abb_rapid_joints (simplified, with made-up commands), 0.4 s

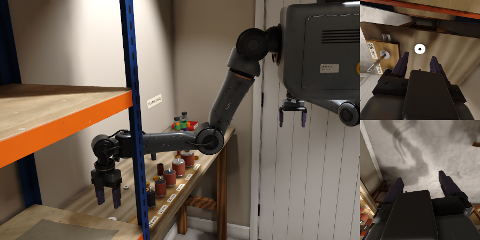R joints 30 -12 -31 74 21 -106 12, 535 8 180, 0 0 -100, 0 -100 0, 94. L joints -5 20 101 74 19 -95 43, -85 736 80, 0 0 -100, 30 95 0, 58. Torso joints 614. Base. Camera -1079 329 668, 95 14 -27, 13 -99 -4
T_ROB_R: MoveAbsJ [29.6,-11.8,-30.9,73.9,21.4,-106.1,11.7], v10, fine, tool0;
T_ROB_R: g_MoveTo 94.0;
T_ROB_L: MoveAbsJ [-5.4,19.6,101.1,74.4,19.2,-95.2,43.2], v10, fine, tool0;
T_ROB_L: g_MoveTo 58.5;
Set_torso [613.7];
Set_base [0.0,0.0,0.0];

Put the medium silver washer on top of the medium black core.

T_ROB_L: MoveAbsJ [-3.8,20.6,102.9,66.8,18.3,-87.8,42.4], v150, fine, tool0;
Set_base [0.1,-0.2,0.0];
